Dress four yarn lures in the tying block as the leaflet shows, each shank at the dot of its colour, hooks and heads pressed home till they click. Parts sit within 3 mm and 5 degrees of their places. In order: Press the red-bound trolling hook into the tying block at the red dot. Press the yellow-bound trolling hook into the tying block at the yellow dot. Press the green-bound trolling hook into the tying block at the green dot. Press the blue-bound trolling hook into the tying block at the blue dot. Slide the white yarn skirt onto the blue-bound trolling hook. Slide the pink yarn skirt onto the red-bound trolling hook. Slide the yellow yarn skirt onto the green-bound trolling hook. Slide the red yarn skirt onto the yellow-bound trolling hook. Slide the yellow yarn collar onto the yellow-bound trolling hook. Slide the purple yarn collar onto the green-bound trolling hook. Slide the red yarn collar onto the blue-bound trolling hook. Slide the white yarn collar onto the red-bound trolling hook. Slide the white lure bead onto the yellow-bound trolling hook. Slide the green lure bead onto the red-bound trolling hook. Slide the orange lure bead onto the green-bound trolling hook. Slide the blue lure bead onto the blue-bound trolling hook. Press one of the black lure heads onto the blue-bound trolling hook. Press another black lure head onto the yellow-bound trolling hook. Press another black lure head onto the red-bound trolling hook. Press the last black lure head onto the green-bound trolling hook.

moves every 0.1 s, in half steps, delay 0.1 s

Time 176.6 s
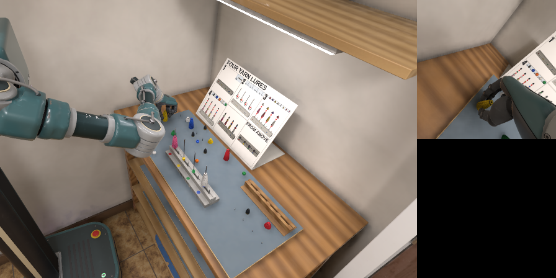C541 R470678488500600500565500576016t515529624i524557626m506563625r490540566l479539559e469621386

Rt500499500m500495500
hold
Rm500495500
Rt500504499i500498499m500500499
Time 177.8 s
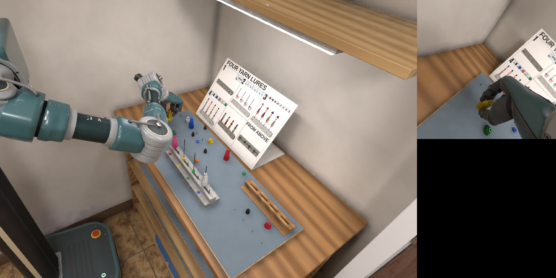C541 R478669479500600501566499575012t515530625i524556626m506558625r490541561l479540556e476617376

R558460424500506500500t501507498i499496498
R556460421499506499500t501506499r500500499
R551460419497506500500i500497499m500498499e520470423
R543460416499506501500t501505499e516468422
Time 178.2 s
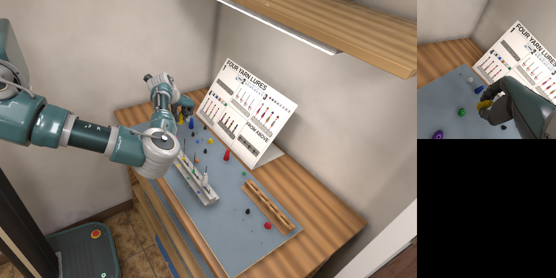C541 R490660462500600501569499572012t515530625i523556625m506557625r490541560l478540554e482612359

R539460414500506500500t501506498
R532462410500506500500
R528460408499506501500
R521460406499506501500
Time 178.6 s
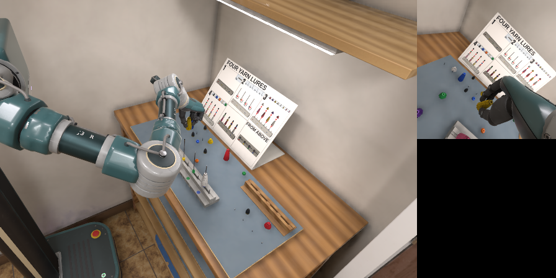C541 R499652444500600501573499569012t515530624i524556626m506558625r490541559l478540554e484606341

R515462406500506500500i499496499m500497499e488466411
R512464406499506499500t501507499r499501499l500501499
R512464406499506499500i499496498
R511472410499504501500
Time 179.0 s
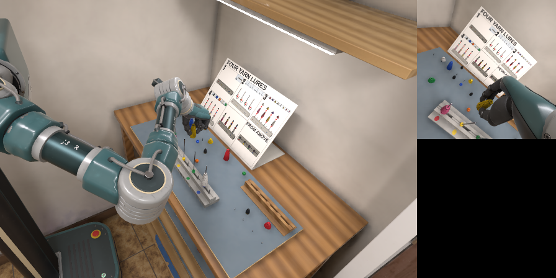C541 R504644423500600501576499565011t515530624i524555626m507558625r490542559l478540554e481600322

R509484417t501505499i499497499
R506500441
R502512466r500500501l501499501
R499512487
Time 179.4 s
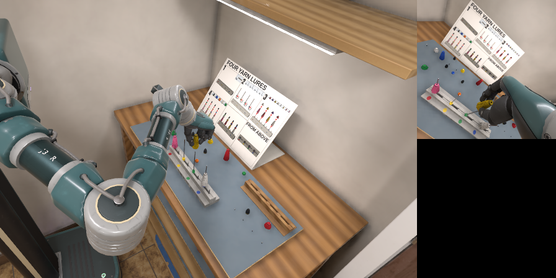C541 R506641406500600501577499564012t515530625i524556626m507558625r490542559l478541553e475595307

hold
hold
hold
R497500503500502500500
R497502505503502500500
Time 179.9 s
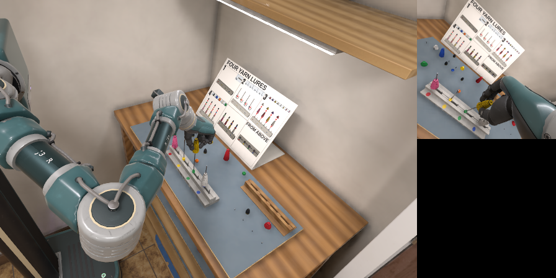C541 R507642404500600501577500564012t515530625i524556626m507558625r490542560l479540554e474596305

R497504505
R497506503
R497506500
R497506500
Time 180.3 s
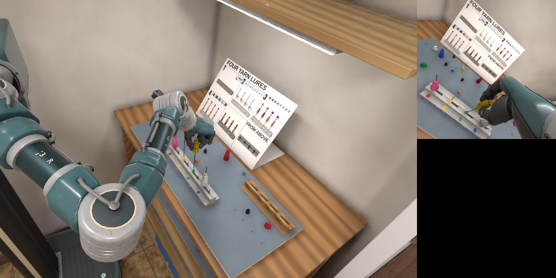C541 R507643405499600502577499563012t515530625i524556626m507558625r490542560l479540554e474596305

R497508500
R497508503
R497506503
hold
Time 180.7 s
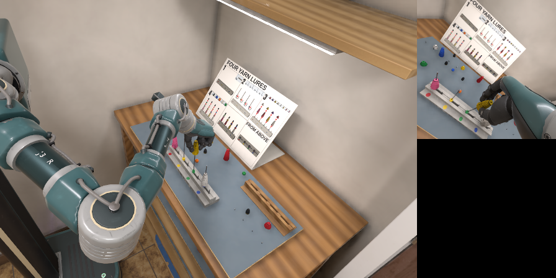C541 R507645405499600502577499563012t515530625i524556626m507558625r490542560l479540554e474597305

hold
hold
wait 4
R497514503
R496532501
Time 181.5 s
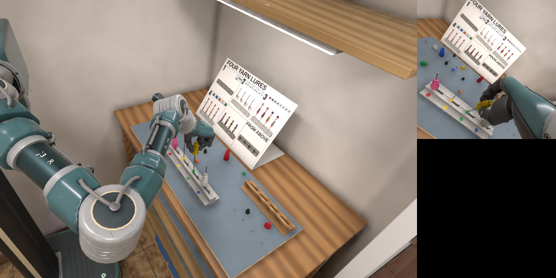C541 R507646405499600502577499563012t515530625i524556626m507558625r490542560l479540554e474597305

R497554500
R497566500e494518500
R497568500
R496560501
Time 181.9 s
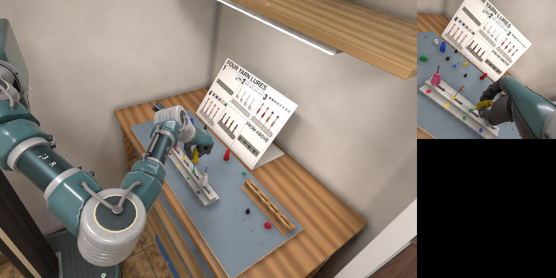C541 R507656405499600502577499563012t515530625i524556626m507558625r490542560l479540554e473600306

R496546501
R497528503
R497514500501500501500
hold
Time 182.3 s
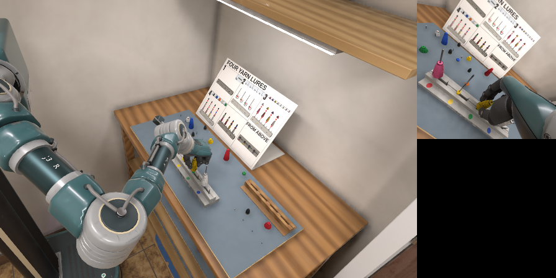C541 R506666405499600502577499563012t515530625i524556626m507558625r490542560l479540554e472604307

R497498500500500500500
R499498501
Rt502504499i499498499m500498499
Rt501501500i500499500m500499500
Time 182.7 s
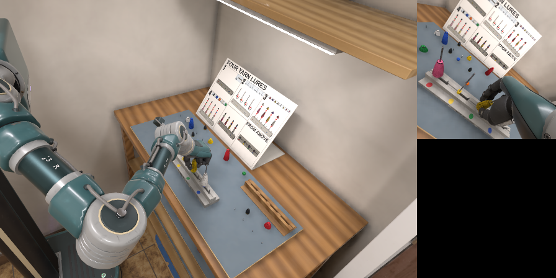C541 R506667405499600502577500563012t515530625i524556626m507558625r490542560l479540554e472604307

R497496500t500499500i500501500m500501500
Rt499499500i500501500m500502500
Rt499498500i500502500m500502500
Rt500498500i500503500m500503500
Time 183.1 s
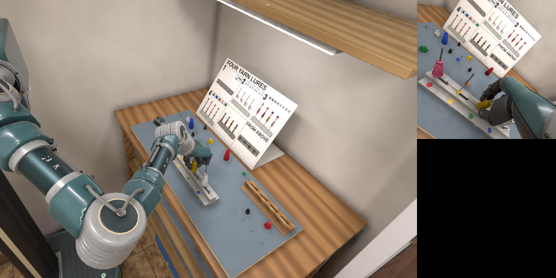C541 R506666405499600502577500563015t515528625i524557626m507559625r490542560l479540554e472604306

R497496503t500495500i500507500m500507500r500500501l500500501
R497484503t500491500i500514500m500512500r500500502l500499502
R497466503t500489500i500516500m500514500r500500503l501498503
R497440500t500493500l501499503
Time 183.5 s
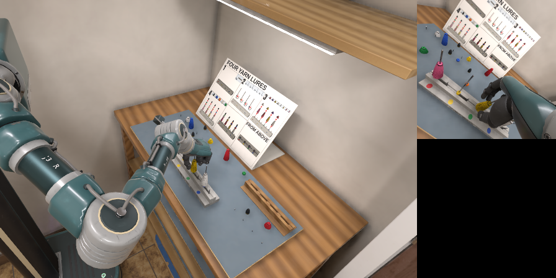C541 R506664405499600502577500563032t515522625i524568626m507569625r490542561l478540556e472604307

R497420500t500498500r500500502
R498406504r500500502l500500502
R502408509e512466505
R514434519r500499501e517474517
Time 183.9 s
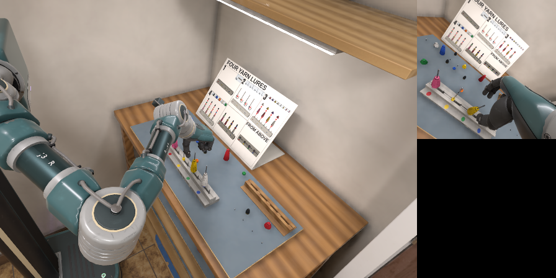C541 R507647405499600503577499563044t515517625i524576626m507576625r490542564l479539559e473599306

R531466532499502499500r500499501
R550506547497506500500
R561534556497506500500r500499501
R566552562499506499500
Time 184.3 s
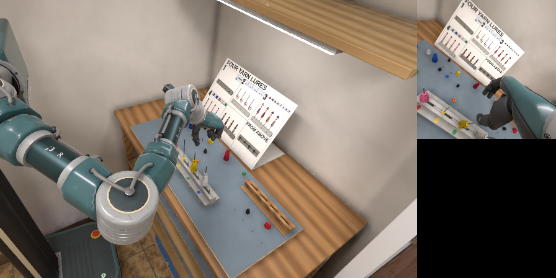C541 R515643413499600501579500561044t515518625i524576626m507576625r490541565l479539559e478596313

R567554561500506497500
R566554562500506497500e520522579
R565554560497506497500
R558556553
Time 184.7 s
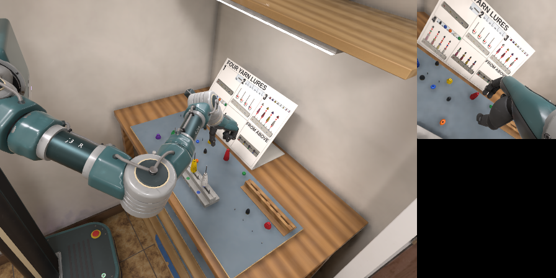C541 R530654426499600500581501558044t515518625i524576626m507576625r490540566l479539559e483602329

R544558541500504497500
R526550523
R509538510
R501522501
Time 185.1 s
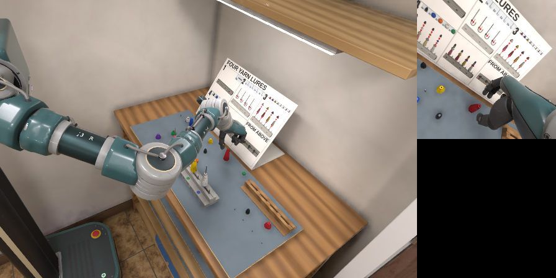C541 R538665433500600499582501557044t515518625i524576626m507576625r490540566l479539559e484607342

R499508501
hold
hold
R497514500t500505500i500496500m500497500
R497530500t500507500i500494500m500495500
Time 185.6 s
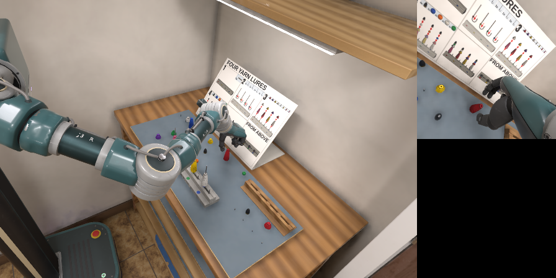C541 R538667433500600500582500557044t515518625i524576626m507576625r490540566l479539559e484608343

R497538500i500493500m500495500
R497532500t500506500i500493500m500495500
R496526501t500506500i500493500m500495500
R496524501t500506500i500493500m500495500
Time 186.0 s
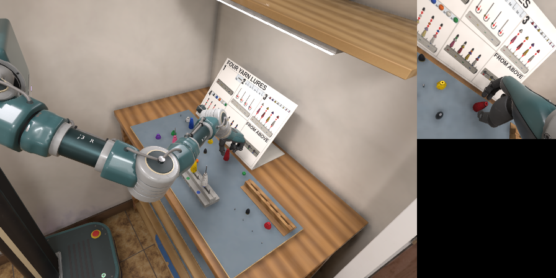C541 R538674433500600500582500557030t515525625i524568626m507570625r490540566l479539559e482611344

R497520500t500506500i500493500m500495500
R499512501t500506500i500493500m500495500
R499504501t500506499i500493499m500495500
Rt500502499i499493499m500495500
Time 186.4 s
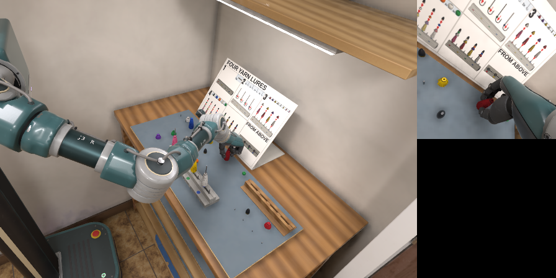C541 R538678433500600500582500557015t515532625i524560626m507564625r490540566l479539559e482613345

Ri499498499m500494500
Rt501506498i499497499m500499499
Rt502512497i499497498m499499498r500500498l500501498
Rt501511498i499496499r500500497l501500497
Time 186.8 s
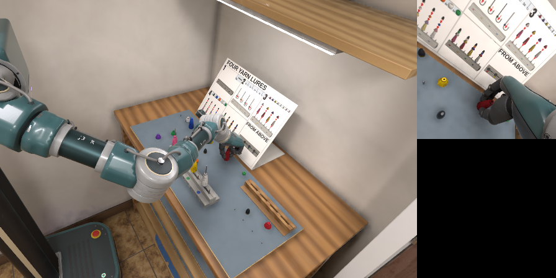C541 R538678433500600500582500557012t514531625i524557626m507560626r490540566l479539559e482613345

Rt501508498i499496499m500498499r500500497l501501497
Rt501506499r500500497l501501498
R497496500l500501498
R493486498r500501498
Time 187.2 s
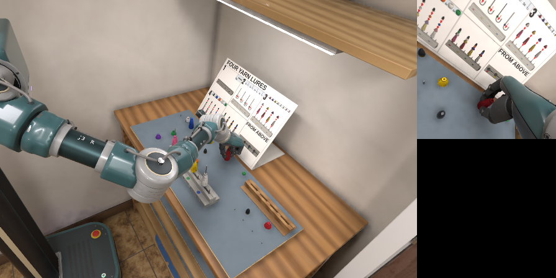C541 R538678433500600500582500557011t514534625i524558626m506562625r490540562l479540556e482613345

R485470498e504486486
R468450491e506476471
R451438484
R436432479t502507498r500501499
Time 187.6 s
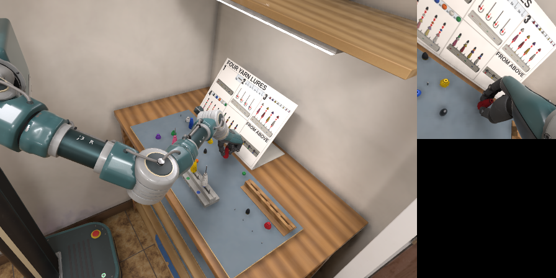C541 R535673432501600500583499557012t514533625i524558626m507562625r490541561l479540555e482611341

R428428476t502508497l500501499
R422426476t502509497i499495498m499497499r500501498
R421428477l500501498
R419430476500498503500m500496499r500500498e498472462
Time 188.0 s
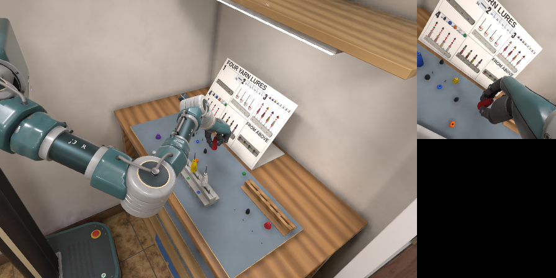C541 R521658427501600500583499556011t514534624i524558626m506562625r490542559l478541554e482606331

R419432476e498470462
R421440474e497474470
R426452477
R443476484
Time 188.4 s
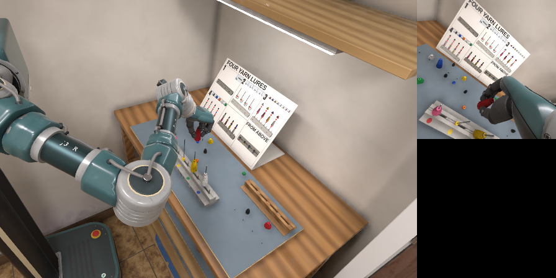C541 R505644422500600501582499557011t514534624i524558626m507561625r490542558l478541552e481601323

R462496491
R480506496t501507499m500497499
Rt501506499i499496499r500500501l501500501
hold
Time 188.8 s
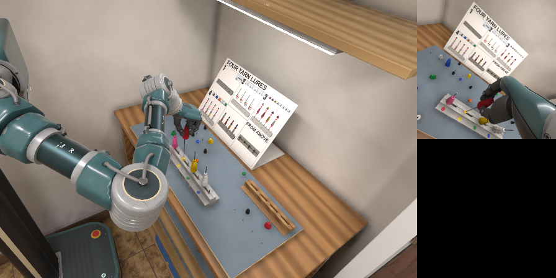C541 R497642419500600501582500557011t514533624i524557626m507561625r490542558l478541552e481600321

Rm499498499l500499501
Rr500500501
R494502503500500497500
R491506502503500495500
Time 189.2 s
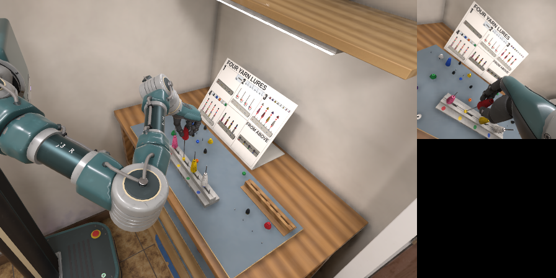C541 R497642419500600500582500557011t514533625i524558626m506561625r490542559l478540553e481600321

R493508501
R496508501
R499508501
R497508503
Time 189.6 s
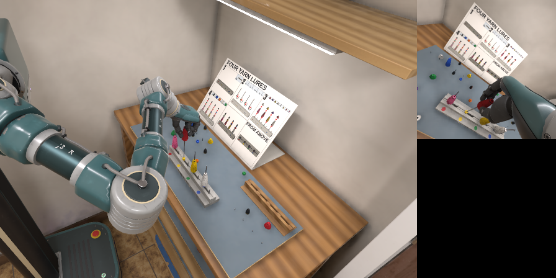C541 R496643419502600502582497557011t514533625i524558626m506561625r490542559l478540553e480601320

R497506500
R497506500
hold
hold
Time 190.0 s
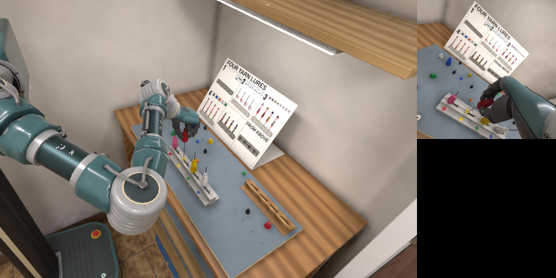C541 R496645419502600502582497557011t514533625i524558626m506561625r490542559l478540553e480602320

R497500503
hold
R497502500
R497516500
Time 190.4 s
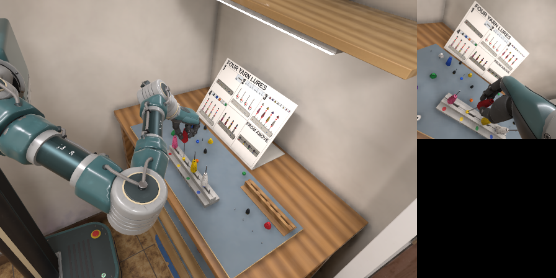C541 R496645419502600502582497557011t514533625i524558626m506561625r490542559l478540553e480602320

R497534500
R497554503
R497568503
R496570501e490524498
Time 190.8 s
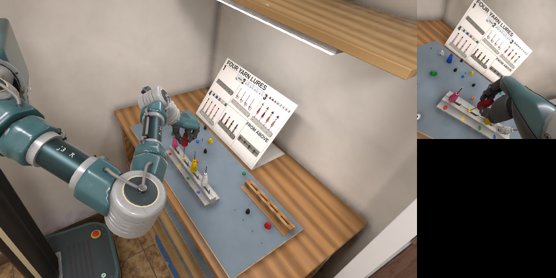C541 R496652419502600502582498557011t514533625i524558626m506561625r490542559l478540553e479605320

R497560500
R496544501
R496530501
R497514500
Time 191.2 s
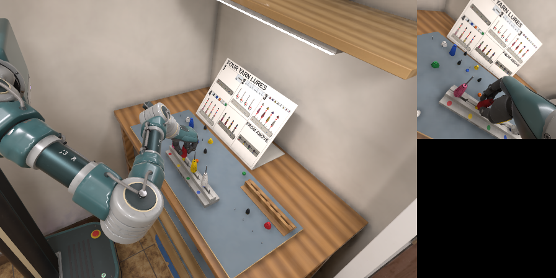C541 R496665419502600502582498557011t514533625i524558626m506561625r490542559l478540553e477610320

hold
Rt501507498
hold
Rt500505499
